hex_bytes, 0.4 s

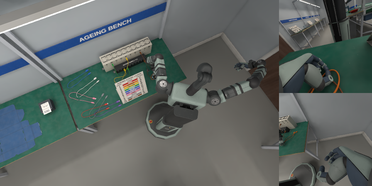R 927 1377 671, -71 60 -38, 0 54 84, 10, tips 14 23 91, 14 55 91, 6 37 62, -8 34 56. L 211 1724 703, -23 89 -39, -86 1 51, 0, tips 16 -30 90, 16 -40 91, 6 -38 53, -8 -36 47. Base. Camera 2523, 2 95 30, 100 -2 0

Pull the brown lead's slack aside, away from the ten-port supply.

800800800800800800E018008008008008008008008008008008008008417DA7B6800800800FEA80083C8297F37D3828800800800800800800800800800
